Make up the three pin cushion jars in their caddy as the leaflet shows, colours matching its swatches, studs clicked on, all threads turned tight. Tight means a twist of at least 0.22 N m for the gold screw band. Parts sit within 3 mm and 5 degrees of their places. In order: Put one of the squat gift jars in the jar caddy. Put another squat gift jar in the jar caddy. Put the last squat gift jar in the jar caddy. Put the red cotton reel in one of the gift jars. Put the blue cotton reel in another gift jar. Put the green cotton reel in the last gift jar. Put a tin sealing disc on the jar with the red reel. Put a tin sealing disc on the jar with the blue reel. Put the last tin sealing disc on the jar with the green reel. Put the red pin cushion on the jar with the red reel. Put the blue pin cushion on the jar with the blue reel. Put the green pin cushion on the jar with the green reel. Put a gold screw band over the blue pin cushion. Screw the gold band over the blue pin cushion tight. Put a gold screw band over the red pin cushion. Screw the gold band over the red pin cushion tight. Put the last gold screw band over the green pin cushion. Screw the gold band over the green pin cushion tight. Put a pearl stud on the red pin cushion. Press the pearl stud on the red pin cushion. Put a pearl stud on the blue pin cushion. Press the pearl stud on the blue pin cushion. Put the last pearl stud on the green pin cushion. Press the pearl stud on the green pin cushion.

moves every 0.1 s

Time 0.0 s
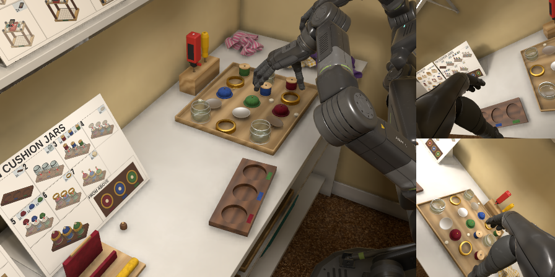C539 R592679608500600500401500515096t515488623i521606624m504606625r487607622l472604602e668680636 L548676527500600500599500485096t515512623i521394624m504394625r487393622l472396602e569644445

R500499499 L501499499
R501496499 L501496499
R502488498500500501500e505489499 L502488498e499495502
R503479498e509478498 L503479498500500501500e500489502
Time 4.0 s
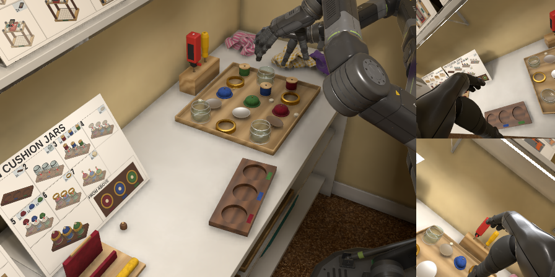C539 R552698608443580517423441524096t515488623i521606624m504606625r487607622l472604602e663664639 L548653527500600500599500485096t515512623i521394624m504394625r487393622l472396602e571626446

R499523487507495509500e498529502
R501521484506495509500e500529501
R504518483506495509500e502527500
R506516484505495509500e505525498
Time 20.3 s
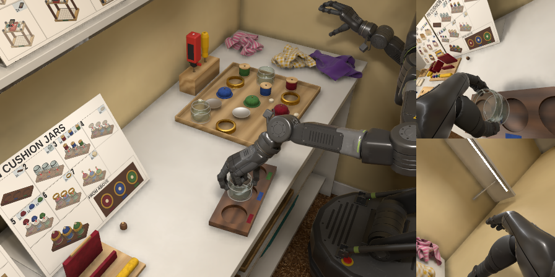C539 R618711698430541559457410511096t515488623i521606624m504606625r487607622l472604602e724748636 L521736492500600500599500510063t515493625i524416625m506416625r490457556l478458551e614674457

L489499465e506501497
L492499477e502500499
L495499486e501500499
L498499493e501500499
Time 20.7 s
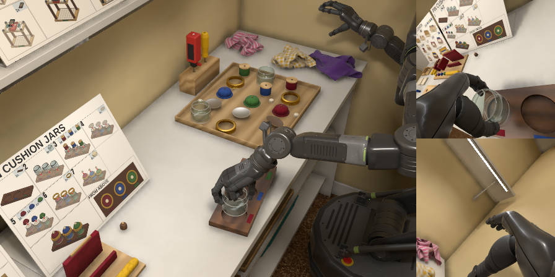C539 R618711698430541559457410511096t515488623i521606624m504606625r487607622l472604602e724748636 L518736480500600500600500510063t515493625i524416625m506416625r490457556l478458551e616674457

Le500500500
hold
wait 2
Lt502477498
L499501502
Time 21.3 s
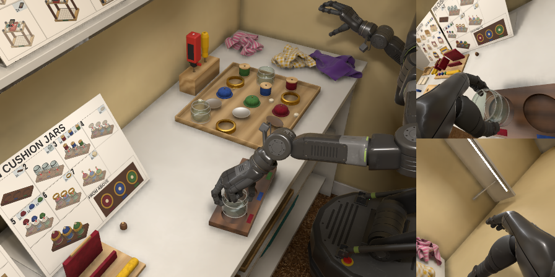C539 R618711698430541559457410511096t515488623i521606624m504606625r487607622l472604602e724748636 L518736479500600500599500510063t515493625i524416625m506416625r490457556l478458551e616674457

L499506502
L499511502
L499514502
L500513502
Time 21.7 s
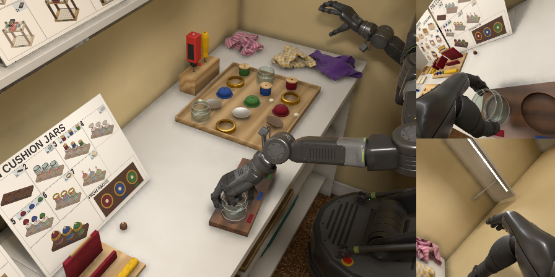C539 R618711698430541559457410511096t515488623i521606624m504606625r487607622l472604602e724748636 L518741480500600500599500510063t516493625i524416625m506416625r490457556l478458551e615674457

L500511501
L500507501
L500504501
hold
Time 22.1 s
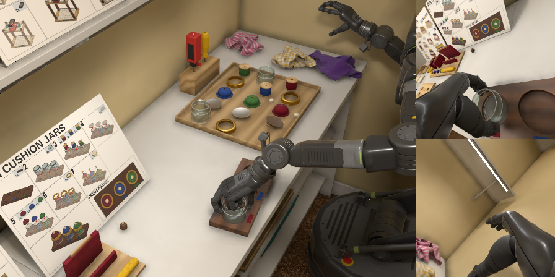C539 R618711698430541559457410511096t515488623i521606624m504606625r487607622l472604602e724748636 L518745480500600500599500510063t516493625i524416625m506416625r490457556l478458551e614674457

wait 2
L499500501t501488500i499506500m500506500
Lt500501500i500501500m500501500
Li500499500m500499500
Lt500501500i500498500m500498500
Lt500501500i500497500m500498500
Lt500502500i500497500m500497500
Lt500507500i500492500m500492500r500502504l500501503
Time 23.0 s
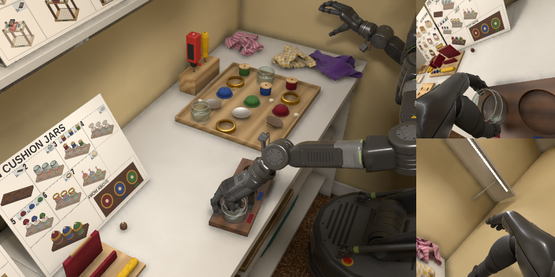C539 R618711698430541559457410511096t515488623i521606624m504606625r487607622l472604602e724748636 L518745480500600500599500510069t516497624i524413625m506413625r490457556l478458551e613674458

Lt500506500
Lt500502500m500495500r500502507l501502506
Ll500501503
L500493502r500500504l500500503
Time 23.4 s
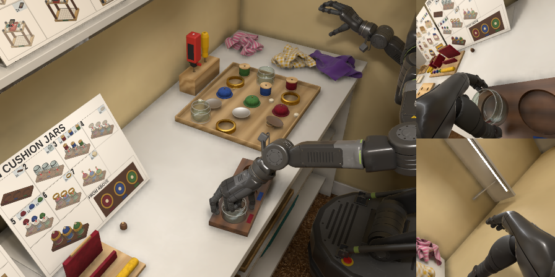C539 R618711698430541559457410511096t515488623i521606624m504606625r487607622l472604602e724748636 L518745480500600500599500510081t516502625i524406625m506406625r490459562l479460556e613674458

L500484502t499500500r500500502l500500502
L498474509t499502500i500497500m500498500r500500502
L496468521
L492470536t500501500l501500501
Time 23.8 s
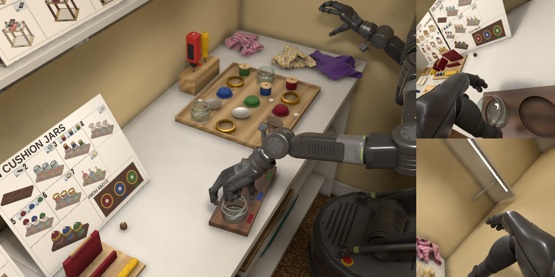C539 R618711698430541559457410511096t515488623i521606624m504606625r487607622l472604602e724748636 L517736483500600500599500510085t515503624i524403625m506404626r490460565l478460558e614674457

L490483546
L489493552
L489498553l500501501
L489498553e467495519
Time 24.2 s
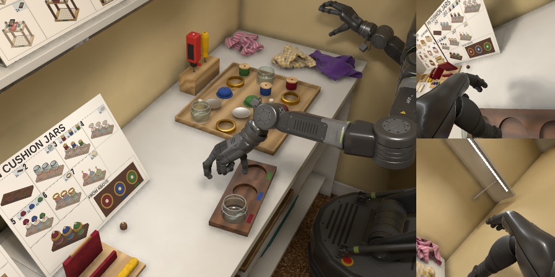C539 R618712698430541559457410511096t515488623i521606624m504606625r487607622l472604602e724748636 L513731501500600500599500510085t515503624i524403625m506404625r490459566l479460559e603673463

L489498553e466492521
L489498553500500500500
L489499552
L490499553
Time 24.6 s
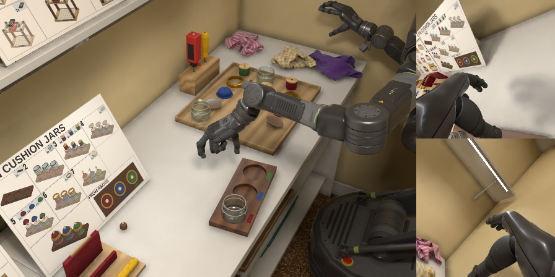C539 R618712698430541559457410511096t515488623i521606624m504606625r487607622l472604602e724748635 L508731525500600500599500510085t515503624i524403625m506404625r490459566l479461560e589670473

L490498553
L489498553
L489498553e471494539
L490499552
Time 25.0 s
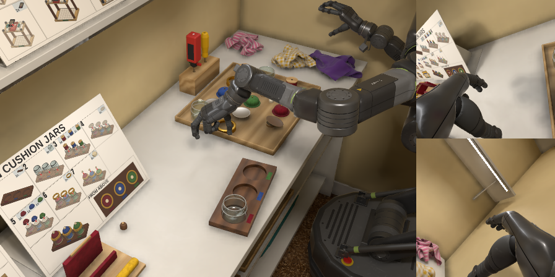C539 R618711698430541559457410511096t515488623i521606624m504606625r487607622l472604602e724748635 L504730544500600500599500510085t515503624i524403625m506404625r490459566l479461560e576669487

L490498553
L490498553
L490498552
L490498553
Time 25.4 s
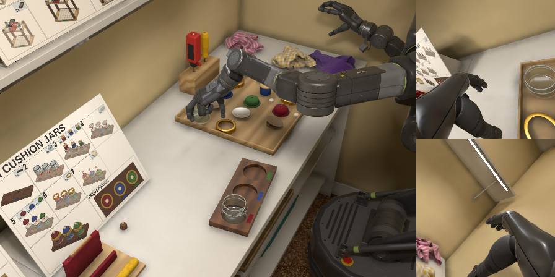C539 R618712698430541559457410511096t515488623i521606624m504606625r487607622l472604602e724748635 L499730568500600500599500510085t515503624i524403625m506404625r490459566l479461560e567668505

L490498553
L490498550
L491498546
L493498537
